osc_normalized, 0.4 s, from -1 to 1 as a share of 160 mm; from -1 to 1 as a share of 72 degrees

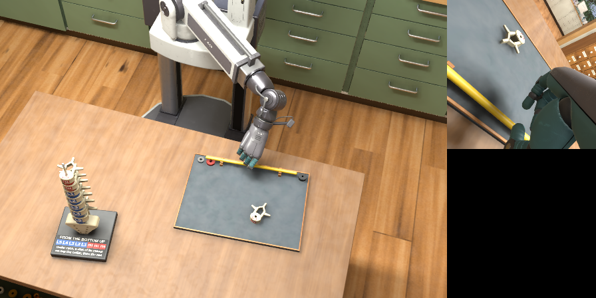R 465 359 48, 2 -26 -96, 100 3 1, 8, tips 17 28 104, 18 67 105, 6 36 87, -9 31 79, -19 32 71. Base. Camera 1570 564 1615, -58 -15 -80, -29 96 3

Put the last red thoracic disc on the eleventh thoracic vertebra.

[-0.011, 0.014, -0.049, 0.000, 0.000, 0.000, 0.82, 0.000, 0.000, 0.000, 0.000, 0.000, 0.000, 0.000, 0.000, 0.000, 0.000, 0.000, 0.000, 0.000, 0.000, 0.000, 0.000, 0.000, 0.000]
